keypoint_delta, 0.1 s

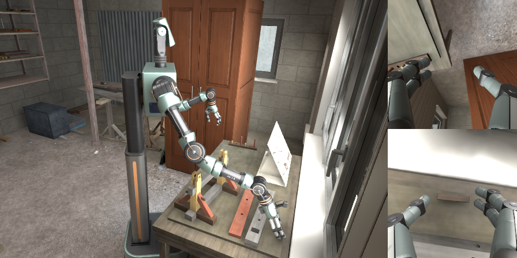R 417 862 862, 49 85 -20, -25 -8 -97, 75, tips 0 -46 145, 12 46 147, -12 45 146. L 170 711 1779, 15 98 12, -75 3 67, 72, tips 0 45 145, 12 -45 147, -12 -44 146. Base. Camera 915, 1 40 92, 100 -3 0

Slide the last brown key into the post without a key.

R506511498495497477507501522t500511500i500489500m500489500 L500500500496500503502500497t500500500i500499500m500500500 B500500500
